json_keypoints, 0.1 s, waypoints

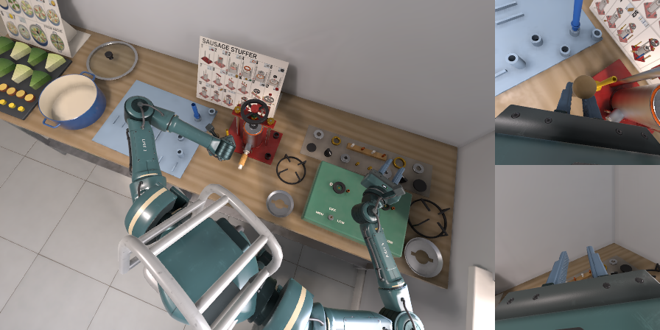R 629 -282 332, 99 -6 -10, -6 -100 0, 35. L 405 324 127, 29 51 -81, 87 -50 0, 19. Base. Camera 100 -53 1081, 29 20 -93, 61 -80 2
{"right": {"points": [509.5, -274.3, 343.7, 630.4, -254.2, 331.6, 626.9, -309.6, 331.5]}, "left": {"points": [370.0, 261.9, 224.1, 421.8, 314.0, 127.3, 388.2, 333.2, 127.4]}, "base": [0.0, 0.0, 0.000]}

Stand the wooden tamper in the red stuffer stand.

{"right": {"points": [509.6, -274.8, 343.5, 630.5, -254.6, 331.5, 627.0, -310.0, 331.3]}, "left": {"points": [369.6, 262.3, 224.2, 414.4, 318.7, 127.7, 397.1, 328.7, 127.5]}, "base": [14.3, -50.3, -0.002]}
